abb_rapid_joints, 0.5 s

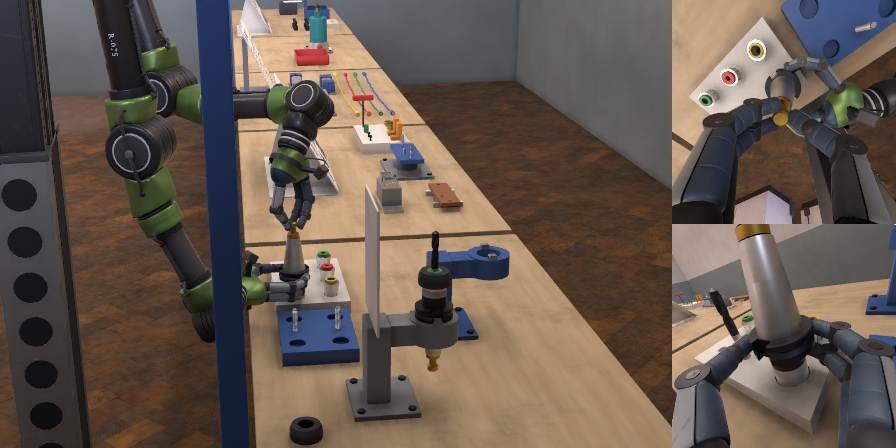R joints 21 -1 28 92 -93 -55, 387 -105 874, 87 49 -4, 48 -86 -14, 51, tips 0 -38 145, 12 34 146, -12 26 145. L joints -38 11 86 40 -101 87, 389 -105 989, 1 1 -100, -74 -68 -1, 7, tips 0 12 143, 12 -11 146, -12 -12 145. Torso joints 827. Base. Camera 152 -1965 1640, 16 93 -33, 98 -18 -1
T_ROB_R: MoveAbsJ [20.8,-0.8,28.1,91.6,-93.1,-55.4], vmax, fine, tool0;
T_ROB_R: g_MoveTo 50.8;
T_ROB_R: Set_thumb [0.0,-38.1,145.1];
T_ROB_R: Set_index [11.5,34.0,146.0];
T_ROB_R: Set_middle [-11.5,25.7,145.5];
T_ROB_L: MoveAbsJ [-38.0,11.0,86.1,39.5,-101.3,87.1], vmax, fine, tool0;
T_ROB_L: g_MoveTo 6.6;
T_ROB_L: Set_thumb [0.0,11.9,143.2];
T_ROB_L: Set_index [11.5,-11.3,145.9];
T_ROB_L: Set_middle [-11.5,-12.2,145.3];
Set_torso [827.3];
Set_base [0.0,0.0,0.0];

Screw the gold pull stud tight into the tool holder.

T_ROB_R: MoveAbsJ [20.8,-0.9,28.2,91.6,-93.2,-55.2], vmax, fine, tool0;
T_ROB_R: g_MoveTo 35.9;
T_ROB_R: Set_thumb [0.0,-6.3,137.1];
T_ROB_R: Set_index [11.5,5.6,137.4];
T_ROB_R: Set_middle [-11.5,2.5,137.0];
T_ROB_L: MoveAbsJ [-38.5,14.0,82.2,38.6,-110.2,74.8], vmax, fine, tool0;
T_ROB_L: g_MoveTo 0.0;
T_ROB_L: Set_thumb [0.0,3.2,139.4];
T_ROB_L: Set_index [11.5,-2.3,141.9];
T_ROB_L: Set_middle [-11.5,-5.2,142.3];
Set_base [0.0,-0.1,0.0];
